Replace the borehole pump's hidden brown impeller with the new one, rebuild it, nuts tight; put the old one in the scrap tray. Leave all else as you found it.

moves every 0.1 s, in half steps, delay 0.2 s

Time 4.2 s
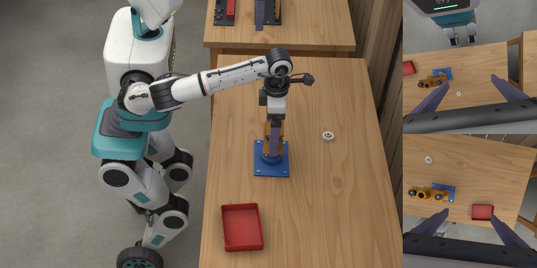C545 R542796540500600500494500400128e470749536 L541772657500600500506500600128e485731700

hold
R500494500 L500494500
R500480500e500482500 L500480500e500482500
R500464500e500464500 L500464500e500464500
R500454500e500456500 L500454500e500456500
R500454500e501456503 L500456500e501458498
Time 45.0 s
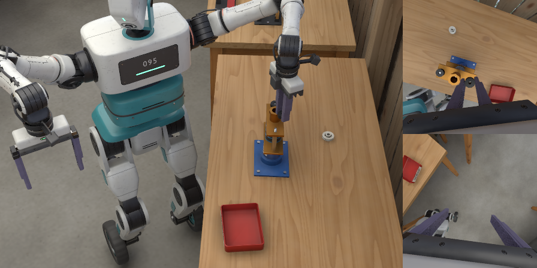C545 R396783495500600500411500455128e357736556 L556811579500600500533500406028e563750653

L550546515501536498500
L546550514500536500500
L543554515500536500500e509522516
L540554514500536500500
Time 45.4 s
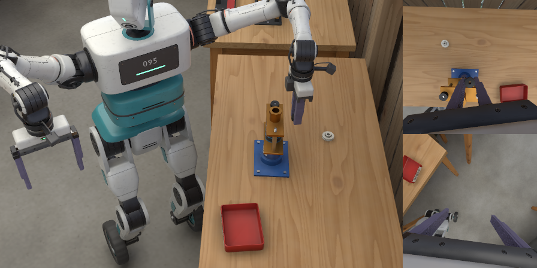C545 R396783495500600500411500455128e357736556 L568819582500600500506500400028e566757657

L536556512501536498500
L534560511499536497500
L532560511498536499500e513542511
L528562511500536500500
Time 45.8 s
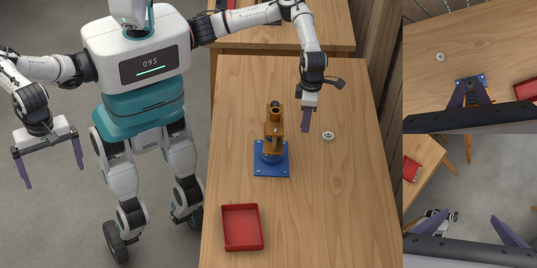C545 R396783495500600500411500455128e357737556 L577832585500600501478501402028e568762659

L526564510500536500500
L523564507500536500500
L519564506500536500500
L517566505498536499500
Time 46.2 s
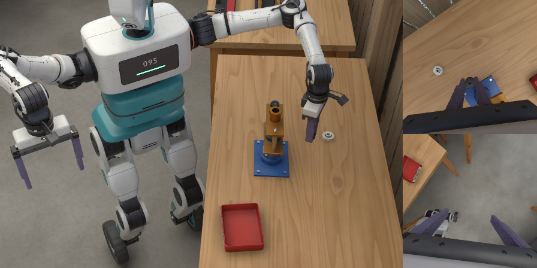C545 R397783495500600500411500455128e357736556 L583846588500600500452500412028e570770661

L513568505498536499500
L509568504500534500500
L504564501500524500500
L500556500498514499500
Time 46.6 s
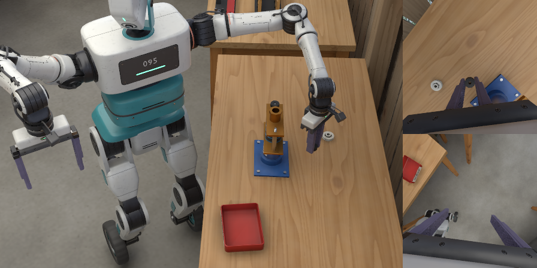C545 R397783495500600500411500455128e357736556 L586861589500600500430500428028e571775660

L500540500
L500524500500502500516
L500510500
hold
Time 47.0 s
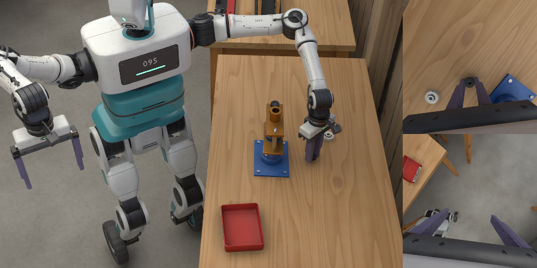C545 R397783495500600500411500455128e357736556 L587871589500600500424500435028e572779659

hold
hold
hold
L500480500500502500496
L500458500500506500500
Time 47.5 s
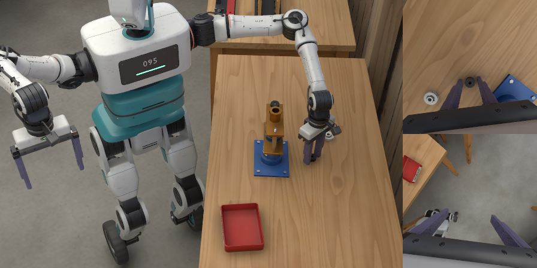C545 R397783495500600500411500455128e357736556 L586872589500600500423500436044e572779658

L497446501500518500500
L495442502500530500500
L492440503500536500500
L490442504500538500500
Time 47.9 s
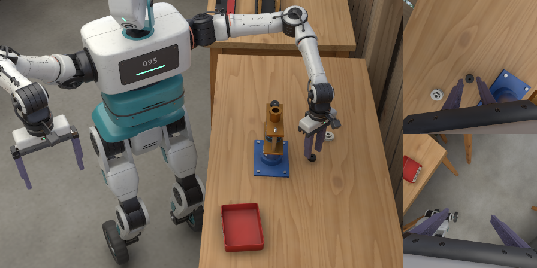C545 R397783495500600500411500455128e357736556 L586863589500600500418500443040e572778660

L487442506502538501500
L484444507502538501500
L482444508500538500500
L478446511500538500500e496482516
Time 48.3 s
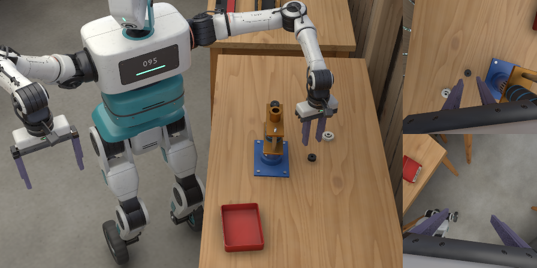C545 R397783495500600500411500455128e357736556 L584850590500600500405500469040e571775664

L476446512500536500500
L473448513502536501500
L473448513502538501500
L471450514502538501500
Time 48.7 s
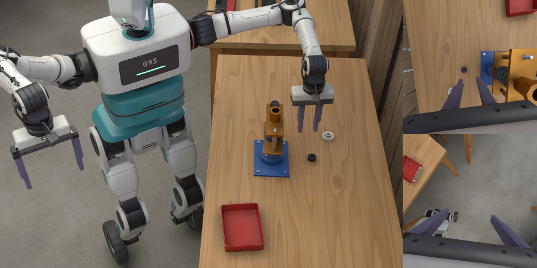C545 R396783495500600500411500455128e357737556 L579838592500600499400500498040e571772667

L468452515500536500500
L465454516500536500500
L465456518502538501500
L463456518502538501500
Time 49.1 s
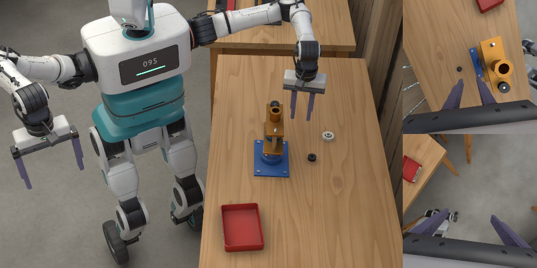C545 R397783495500600500411500455128e357737556 L572827596501600499404501526040e570770670

L463458518502536501500
L460462521502536501500
L457466522499538502500
L455470521499538502500
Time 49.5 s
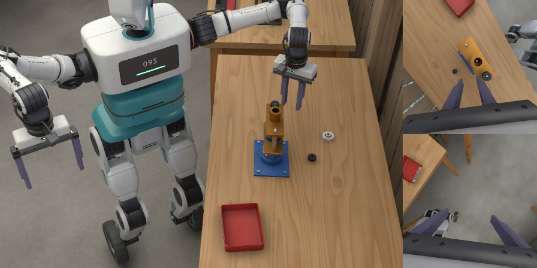C545 R397783495500600500411500455128e357737556 L564817600501600500415501553040e570769672

L458486520502534501500e496490509
L463506518502530501500e498498510
L477526510502520501500
L492538503500508500500
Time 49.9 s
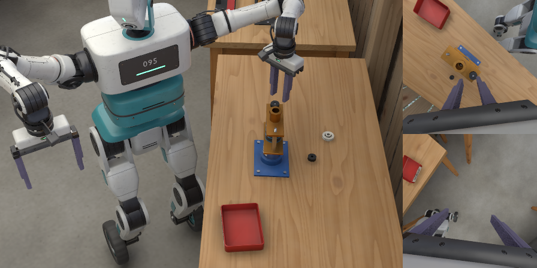C545 R397783495500600500411500455128e357737556 L554813604501600500433501574040e569768675

L500528500499502502500
hold
L500500500
hold
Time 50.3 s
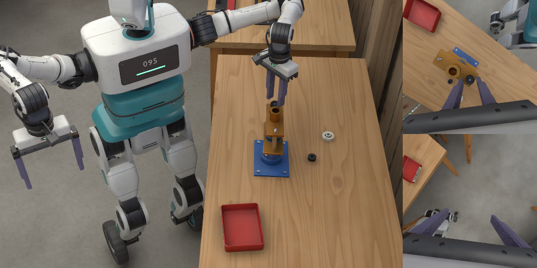C545 R397783495500600500411500455128e357737556 L553819605500600500438500578040e569770676

L500500500
L500508500
L500516500
L500520500
L500518500
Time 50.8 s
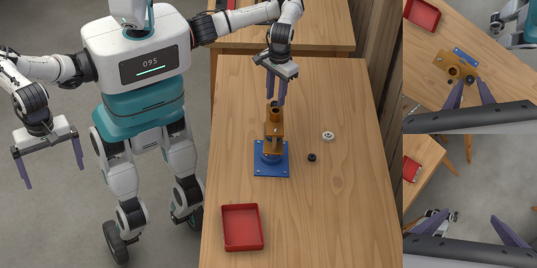C545 R397783495500600500411500455128e357736556 L552819605500600500438500578040e569770676

L500512500
hold
hold
L500498500500500500460
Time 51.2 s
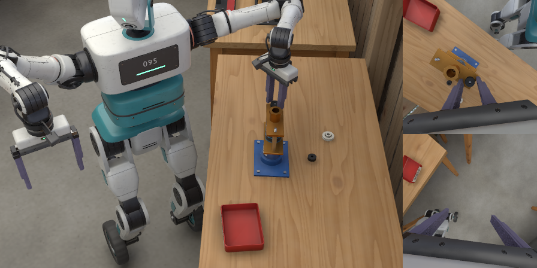C545 R397783495500600500411500455128e357736556 L552823605500600500438500578040e569772677

hold
L500500500
hold
hold
hold
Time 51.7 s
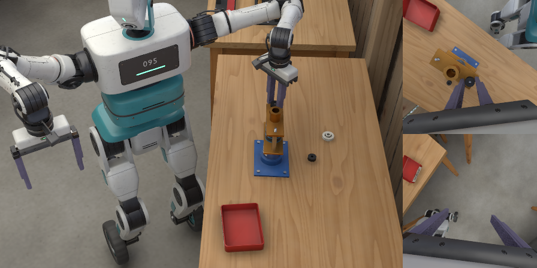C545 R397783495500600500411500455128e357736556 L552823605500600500438500578029e569772677

L500500500500494500500
L500500500500458500500
L500500500500418500500
L500500500500402500500e499494504
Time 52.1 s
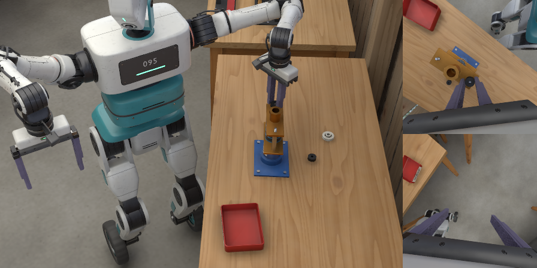C545 R397783495500600500411500455128e357736556 L552823605500600500433500574029e569772677

L500500500500400500500
L500500500500398500500
L500500500500398500500
L500502500500398500500
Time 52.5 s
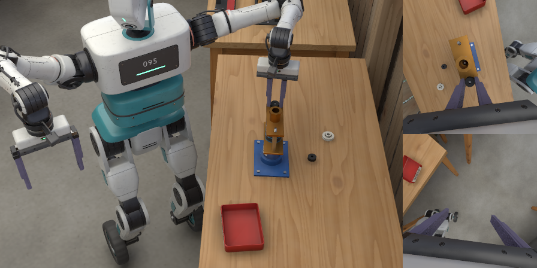C545 R397783495500600500411500455128e357737556 L553823605500600500401500510029e569771677

L500502500500398500500e499496502
L500502500500398500500
L500502500500400500500
L500502500500400500500e499496502
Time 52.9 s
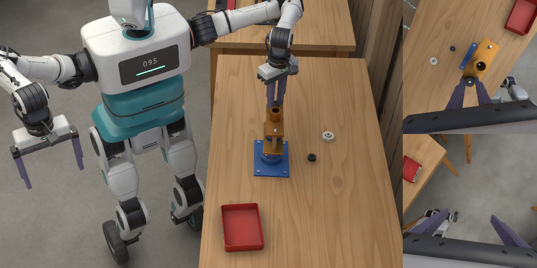C545 R397783495500600500411500455128e357737556 L553823605500600500422500438029e569771677

L500502500500398500500
L500502500500398500500
L500502500500398500500e499494504
L500502500500398500500
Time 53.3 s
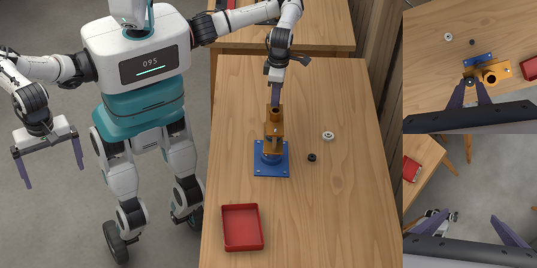C545 R396783495500600500411500455128e357736556 L553823605500600500487500401029e569770677

L500502500500398500500
L500502500500400500500
L500502500500406500510
L500502500500440500500
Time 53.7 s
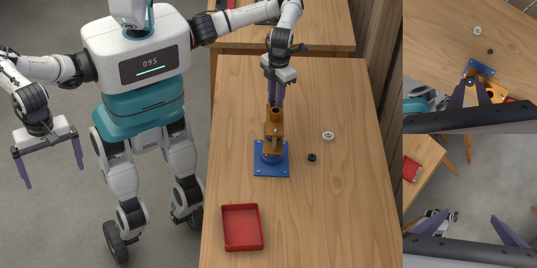C545 R396783495500600500411500455128e357737556 L553823605500600501560500420029e569769677

hold
hold
hold
hold
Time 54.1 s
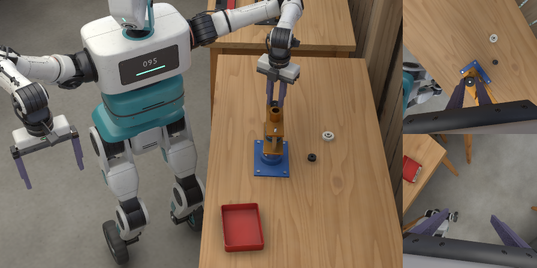C545 R396783495500600500411500455128e357737556 L553823605500600501584500446038e569769677

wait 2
L500500500498546499500e499498504
L500500500500590500500
L500500500500606500500
L500500500500606500500
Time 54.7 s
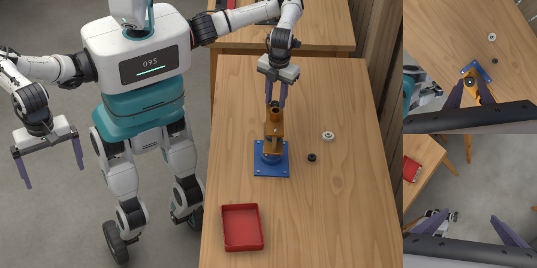C545 R397783495500600500411500455128e357737556 L553823605500600500576500434039e569769677

L500500500500608500500e500500500
L500500500500608500500
L501500498500608500500
L500500500500606500500
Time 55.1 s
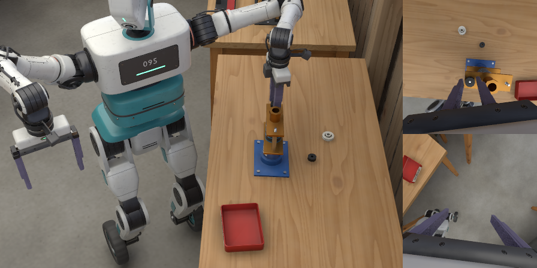C545 R397783495500600500411500455128e357736556 L553823605500600500505500400039e569770677

L500500500500606500500e499498502
L500500500500608500500
L500498500500608500500
L500500500500608500500
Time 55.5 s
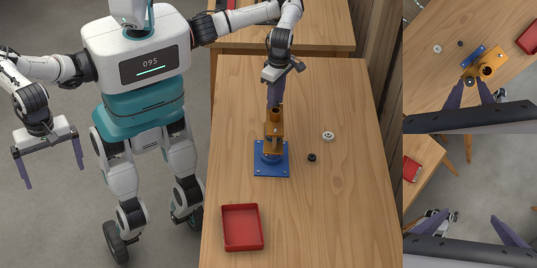C545 R397783495500600500411500455128e357737556 L553823605500600500431500428039e569770677

L500500500500608500500
L500500500500606500500e500500500
L500500500500606500500
L500500500500608500500
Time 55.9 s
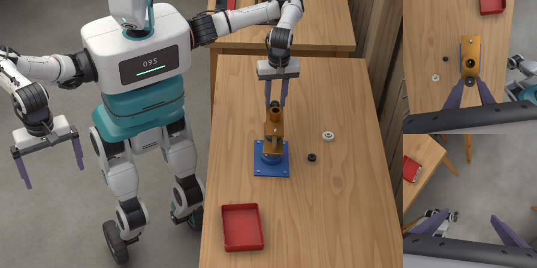C545 R397783495500600500411500455128e357737556 L553823605500600500400500502039e569771677

L500502500500608500500
L500500500500608500500e499498502
L500500500500608500500
L500500500500606500500
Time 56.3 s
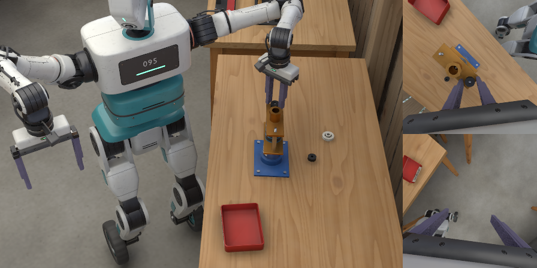C545 R397783495500600500411500455128e357736556 L553823605500600500432500574039e570772677

L500500500500606500500
L500500500500608500500
L500500500500608500500e499496497
L500500500500608500500
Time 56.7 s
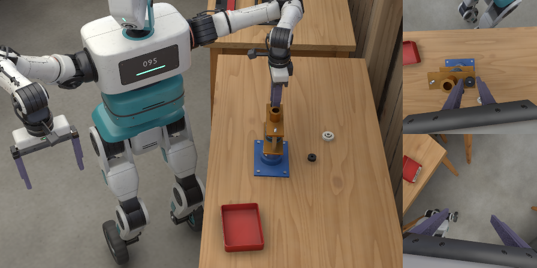C545 R397783495500600500411500455128e357736556 L553823605500600499507501600039e570773677

L500500500501608498500
L500502500501606498500
L500500500500606500500
L500500500500600500500
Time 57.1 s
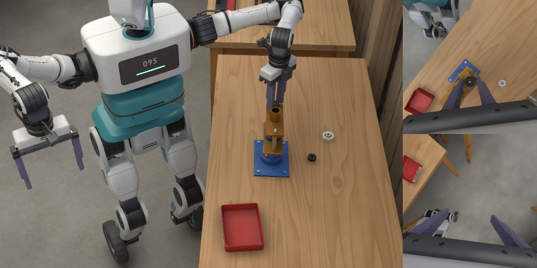C545 R397783495500600500411500455128e357736556 L553823605500600500578500563039e570773677

L500500500500562500500
L500498500500522500500
hold
L500500500501500498461
